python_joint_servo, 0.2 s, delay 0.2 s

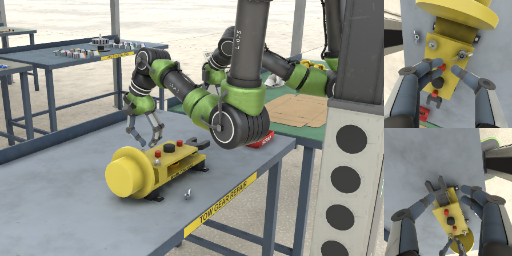R joints -25 -19 134 -24 -83 -144, 367 -138 183, 0 0 -100, -97 26 0, 48, tips 0 -33 145, 12 32 147, -12 32 146. L joints -18 -3 114 -13 -85 -154, 436 114 134, -20 -4 -98, 96 17 -21, 14, tips 0 14 142, 12 -18 145, -12 -17 145. Torso joints 738. Base. Camera -291 1001 565, 52 -79 -32, -84 -55 2
right.servo_j([-0.432, -0.328, 2.346, -0.427, -1.455, -2.520])
right.gripper.move(0.048)
right.move_thumb(0.000, -0.033, 0.145)
right.move_index(0.012, 0.032, 0.147)
right.move_middle(-0.012, 0.032, 0.146)
left.servo_j([-0.320, -0.056, 1.984, -0.223, -1.489, -2.680])
left.gripper.move(0.014)
left.move_thumb(0.000, 0.014, 0.142)
left.move_index(0.012, -0.018, 0.145)
left.move_middle(-0.012, -0.017, 0.145)
torso.move(0.738)
base.move(0.000, 0.000, 0.000)

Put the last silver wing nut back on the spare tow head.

right.servo_j([-0.434, -0.330, 2.348, -0.428, -1.456, -2.518])
right.move_index(0.012, 0.032, 0.146)
right.move_middle(-0.012, 0.031, 0.146)
left.servo_j([-0.415, -0.264, 2.200, -0.297, -1.479, -2.582])
left.gripper.move(0.027)
left.move_thumb(0.000, 0.023, 0.145)
left.move_index(0.012, -0.022, 0.146)
left.move_middle(-0.012, -0.021, 0.146)
